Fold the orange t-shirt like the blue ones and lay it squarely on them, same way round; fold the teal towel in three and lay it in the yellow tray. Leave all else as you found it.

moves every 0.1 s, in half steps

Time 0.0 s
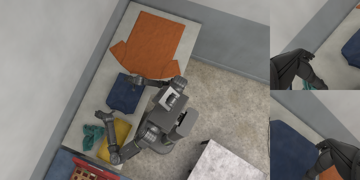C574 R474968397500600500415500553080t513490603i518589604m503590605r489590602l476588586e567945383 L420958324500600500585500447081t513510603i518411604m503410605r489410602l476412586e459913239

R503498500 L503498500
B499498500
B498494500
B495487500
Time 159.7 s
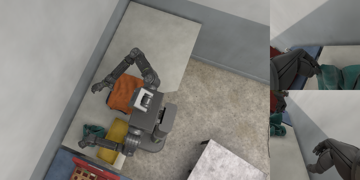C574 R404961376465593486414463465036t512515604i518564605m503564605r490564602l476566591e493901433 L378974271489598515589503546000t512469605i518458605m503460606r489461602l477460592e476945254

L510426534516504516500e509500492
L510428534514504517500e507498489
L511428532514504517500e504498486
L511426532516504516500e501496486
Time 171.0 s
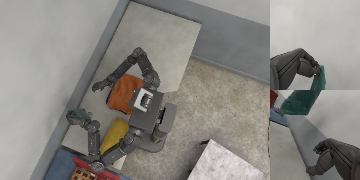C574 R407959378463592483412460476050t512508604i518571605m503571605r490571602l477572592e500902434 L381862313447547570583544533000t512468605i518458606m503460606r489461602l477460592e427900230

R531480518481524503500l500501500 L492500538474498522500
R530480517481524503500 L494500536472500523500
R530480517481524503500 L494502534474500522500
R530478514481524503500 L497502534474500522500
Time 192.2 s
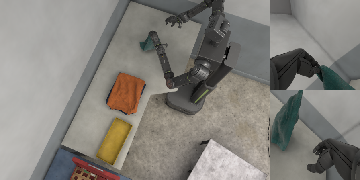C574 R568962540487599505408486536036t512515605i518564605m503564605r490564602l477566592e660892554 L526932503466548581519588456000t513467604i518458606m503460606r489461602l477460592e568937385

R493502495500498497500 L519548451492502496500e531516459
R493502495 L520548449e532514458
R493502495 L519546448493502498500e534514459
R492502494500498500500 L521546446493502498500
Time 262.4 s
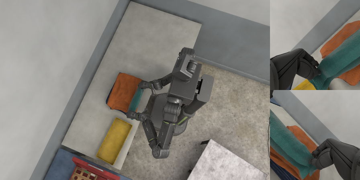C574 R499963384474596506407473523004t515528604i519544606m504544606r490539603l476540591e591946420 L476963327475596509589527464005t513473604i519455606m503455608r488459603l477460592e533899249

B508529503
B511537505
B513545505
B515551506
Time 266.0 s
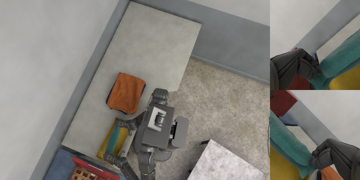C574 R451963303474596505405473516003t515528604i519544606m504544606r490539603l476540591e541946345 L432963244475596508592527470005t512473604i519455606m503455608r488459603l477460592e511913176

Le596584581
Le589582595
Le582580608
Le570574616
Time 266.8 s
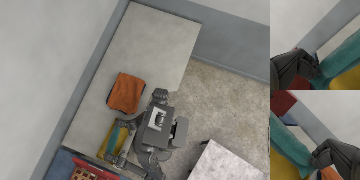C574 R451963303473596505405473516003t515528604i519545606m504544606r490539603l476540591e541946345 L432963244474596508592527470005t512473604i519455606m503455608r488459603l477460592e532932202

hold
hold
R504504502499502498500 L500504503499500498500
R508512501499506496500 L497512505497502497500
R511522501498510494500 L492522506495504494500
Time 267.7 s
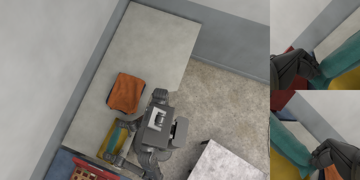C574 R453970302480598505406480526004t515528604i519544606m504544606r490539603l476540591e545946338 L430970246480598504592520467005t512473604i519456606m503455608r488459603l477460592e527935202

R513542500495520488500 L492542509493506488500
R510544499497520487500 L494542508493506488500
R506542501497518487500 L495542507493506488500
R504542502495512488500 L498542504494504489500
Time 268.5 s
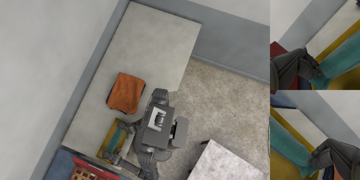C574 R455984302494600503409493540004t514527604i519544606m504544606r490539603l476540591e544945332 L428984247492600498592507462005t513474605i519456606m503455608r488460603l477460592e519937204

R500540503496500493500e483504514 L501540502496500493500
R501534502498500494500e483504517 L501534502498500494500r501502499
R503526503498500494500 L501524502496500495500
R503514503 L501514502
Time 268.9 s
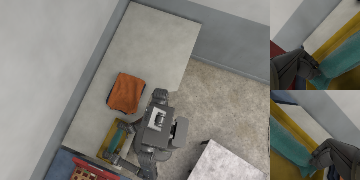C574 R455990302497600501408497540004t514527604i519544606m504544606r490539603l476540591e542946334 L428990247496600496592503462005t513474605i519456606m503456607r489460603l477460592e517938206

hold
R501502502
R501500502
hold
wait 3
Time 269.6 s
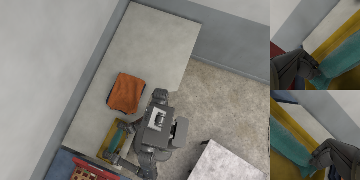C574 R455991302498600501408498540004t514527604i519544606m504544606r490539603l476540591e542946334 L428991247496600495592502462005t513474605i519456606m503456607r489460603l477460592e517938206

L503498503
hold
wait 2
L501500502
R501502502 L501502502
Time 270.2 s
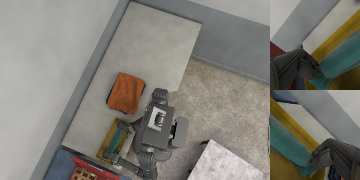C574 R455991302498600501408498540004t514527604i519544606m504544606r490539603l476540591e542946334 L428991247496600495592502462005t513474605i519456606m503456607r489460603l477460592e517938206

R501506502 L501506502
R501510502 L501510502
R501512502499500498500 L501512502
R501514502 L501512502500500497500
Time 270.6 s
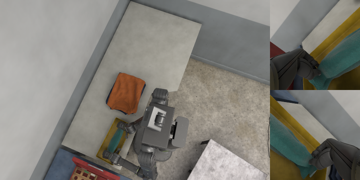C574 R455993302499600501408498540004t514527604i519544606m504544606r490539603l476540591e541946334 L428993247496600496592502461005t513474605i519456606m503456607r489460603l477460592e517939207

R501514502 L501514502
R501514502 L501514502
R501514502 L501514502
R501514502499500498500 L501514502
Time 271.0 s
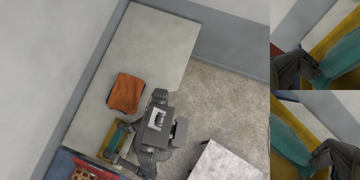C574 R455995302499600501408499540004t514527604i519544606m504544606r490539603l476540591e541946334 L428995247497600496592501461005t513474605i519456606m503456607r489460603l477460592e516939207

R501514502 L501514502
R501514502 L501514502
R501514502 L501514502
R501516502 L500514500499500498500
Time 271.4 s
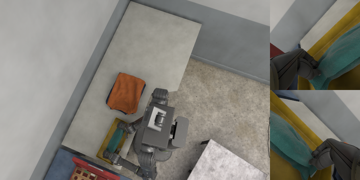C574 R455998302500600500408500540004t514527604i519544606m504544606r490539603l476540591e541946334 L428998247497600496592501462005t513474605i519456606m503456607r489460603l477460592e516939208

R501514502 L500514500
R500512503499500498500 L500512500
R500510503 L501510502
R501498502500500500500m500486492 L501498502
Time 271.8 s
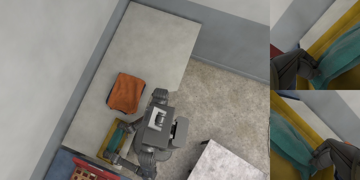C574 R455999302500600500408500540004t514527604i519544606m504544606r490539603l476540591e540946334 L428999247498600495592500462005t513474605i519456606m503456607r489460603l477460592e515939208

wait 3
R501500502
hold
hold
Rt504535482i497479490m501491495r499503501l499504501 L502502499t505464481i497521489m501511493r500498500l499496501
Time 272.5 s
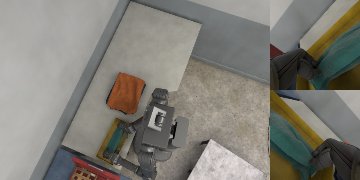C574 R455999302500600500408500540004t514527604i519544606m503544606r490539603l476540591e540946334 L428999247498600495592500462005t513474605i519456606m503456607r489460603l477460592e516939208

Rt501514494i499500498m500507499r499516502l497514503 Lt502485494i499501498m500494498r499487501l497486502
Rt499490500i500519500m500522500r499523501l499524501 Lt500510500i499481500m501481500r500477500l498476501
Rt499483500i499523499m500519500r500523500l501524500 Lt500517500i499477499m501482499r501475499l501477500
Rt499478501i499522498m500517499r501513498 Lt500521500i499478497m502484497r501484499
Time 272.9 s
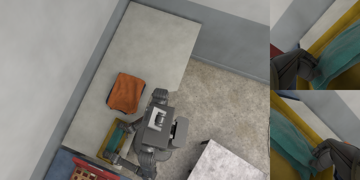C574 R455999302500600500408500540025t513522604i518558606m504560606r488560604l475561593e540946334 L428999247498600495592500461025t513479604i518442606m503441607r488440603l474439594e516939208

Rt499486500i499513498r501508498l502508499 Lt500517499i500487498m501490498r501492499l501493499
Rt500495500i500504500r501505499l501504499 Lt500511499i500497500m501495499l501495499
Rt500501500i500499500m500501500l501502499 Lt500507499
Lt500498500r500502500l501499499
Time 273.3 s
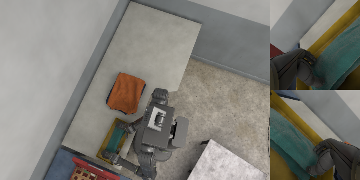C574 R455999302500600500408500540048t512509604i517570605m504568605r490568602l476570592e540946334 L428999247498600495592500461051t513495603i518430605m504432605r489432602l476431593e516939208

Ri500498500 L501500502t501484500i500506500m500503500r500504500l500504499
R501500502 Lt502470496i500513498m500507499r500504500
R501502502 L501502502t503464491i500517497m500509498r500503500l500503500
Lt501478494i500512498m500509499r500505500l500505500
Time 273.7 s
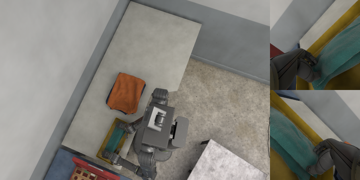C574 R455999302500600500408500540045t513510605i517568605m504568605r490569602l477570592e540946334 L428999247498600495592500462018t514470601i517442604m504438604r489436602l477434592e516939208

R501502502 L501502502t500494500m500507500r500509500l500508500
L501502502t499504503i500503500r500509500l500508500
R501502502 Lt499506502r500507500l500507500
Lt499505502i500502500m500503500r500505500l500505500
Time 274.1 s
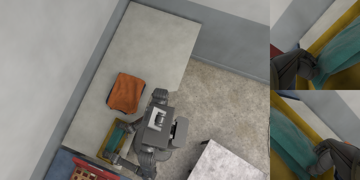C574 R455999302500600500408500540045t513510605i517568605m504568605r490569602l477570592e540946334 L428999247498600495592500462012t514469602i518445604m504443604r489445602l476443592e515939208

Lt499505502i500500501m500502501
Lt499505502m500501501
L503502500r500502500l501502500
R503502500 Lm500501500r500503500
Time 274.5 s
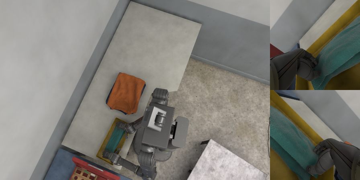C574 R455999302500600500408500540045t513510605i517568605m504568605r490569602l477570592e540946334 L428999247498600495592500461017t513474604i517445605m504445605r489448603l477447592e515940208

Ll500502500
hold
R500500500
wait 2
R501502502
Lt500502500
hold
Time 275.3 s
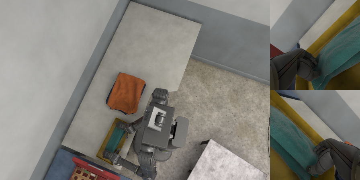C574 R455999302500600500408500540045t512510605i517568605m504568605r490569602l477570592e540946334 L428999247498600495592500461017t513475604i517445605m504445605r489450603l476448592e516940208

L501502502
Ri501500501 Lt500501501
hold
hold
R501502502
Rt501500500
hold
Ri499501499 Ll500501500
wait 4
R500502500
Rt500500499
hold
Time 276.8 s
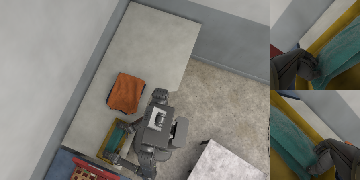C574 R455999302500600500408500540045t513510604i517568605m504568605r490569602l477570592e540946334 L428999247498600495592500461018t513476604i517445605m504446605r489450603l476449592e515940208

hold
Ri501500501m499501501 Ll500499500
Rt500501501 Lt500506501i500495501m500495501r500494500l500493501
Lt500512501i500488501m500488501r500488500l499487501
Lt500516500i500486500m500485500r500484500l500484501
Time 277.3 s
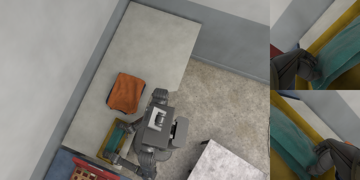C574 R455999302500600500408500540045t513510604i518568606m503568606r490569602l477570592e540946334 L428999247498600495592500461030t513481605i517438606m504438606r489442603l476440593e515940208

Lt500515499i500488499m500487499l500486499
Lt500513499i500494499m500493499r500490499l501490499
Ri500499499 Lt500510499i500498500m500498500
Rm501500499
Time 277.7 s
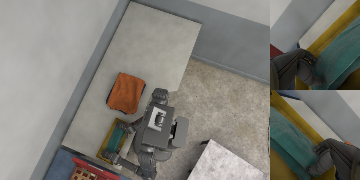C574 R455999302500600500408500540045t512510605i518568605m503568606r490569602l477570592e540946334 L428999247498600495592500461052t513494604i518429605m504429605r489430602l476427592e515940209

hold
hold
Lt500498501i500501500m500501500r500503500l500503500
Lt500490501i500505500m500502500r500506500l500506500
Lt501483499i500508499m500504499
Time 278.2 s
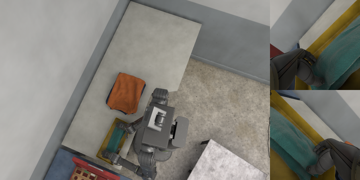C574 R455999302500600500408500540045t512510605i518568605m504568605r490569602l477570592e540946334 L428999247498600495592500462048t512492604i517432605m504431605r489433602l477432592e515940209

Ri500500501m500501501 Lt501482498i500508499m500505499r500504500l500503500
Lt501489499i500506500m500505500r500505500l500504500
Lt500496500m500505500r500506500l500506500
Lt500500501m500504500r500507500l500507500
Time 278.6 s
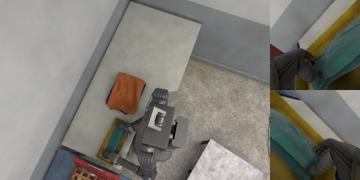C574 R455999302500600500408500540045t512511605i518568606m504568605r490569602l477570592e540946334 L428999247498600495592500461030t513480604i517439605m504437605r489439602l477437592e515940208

Ri499500500 Lt500501501i500502500m500504500r500506500l500506500
Li500502500l500504500
Lm500502500r500503500l500503500
Ri500501499m499500500 Li500502500m500502500r500503500l500503500
hold
Lm500502500
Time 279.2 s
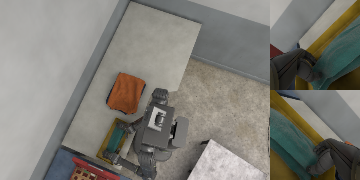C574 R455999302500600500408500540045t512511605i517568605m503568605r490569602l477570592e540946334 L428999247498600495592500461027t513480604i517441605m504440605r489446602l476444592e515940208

Lr500501500
Li500501500r500501500l501501500
L501498502
Rm501500500 Lm500501500r500501500
Ri501500501 L500496500i500501500r500501500
Rt501500500 L500494500l500501500
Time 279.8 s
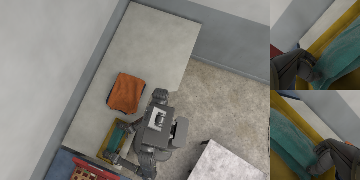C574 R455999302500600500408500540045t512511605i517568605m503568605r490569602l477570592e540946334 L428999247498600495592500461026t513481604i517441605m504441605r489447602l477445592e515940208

L500490500i500501500r500501500
L501486502m500501500
L501486502i500501500
L500484503r500501500
